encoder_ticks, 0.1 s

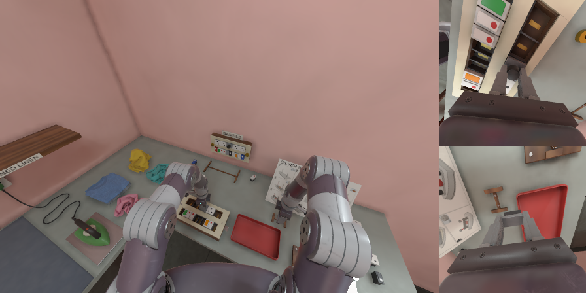R joints 20 31 39 92 -2 17 -86, 396 -314 134, -1 -1 -100, -92 39 0, 42. L joints -11 49 38 66 0 26 -86, 485 110 72, 0 0 -100, 99 -11 0, 26. Torso joints 827. Base. Camera 29 1 914, 77 2 -64, 2 -100 0
2278,2406,2491,3099,2026,2246,1075,42,1928,2611,2483,2803,2050,2343,1070,26,827,0,0,2048

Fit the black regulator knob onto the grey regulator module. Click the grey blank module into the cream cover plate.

2277,2408,2491,3098,2026,2245,1075,32,1928,2616,2480,2799,2050,2346,1071,41,827,0,0,2048
